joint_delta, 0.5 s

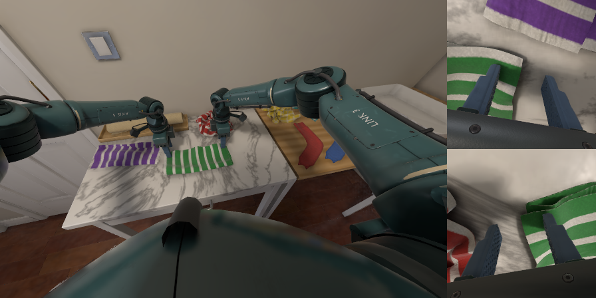R joints 90 12 -119 57 -73 66 -48, 572 -102 868, -1 1 -100, -100 0 1, 49. L joints 90 17 -118 63 -76 65 -48, 567 130 867, 0 -1 -100, 100 0 0, 49. Torso joints 429. Base. Head -11 49. Camera 106 -15 1354, 65 -13 -75, -20 -98 0

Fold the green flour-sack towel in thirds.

R537545490623479482572501 L532542493607483493560501 B500500500
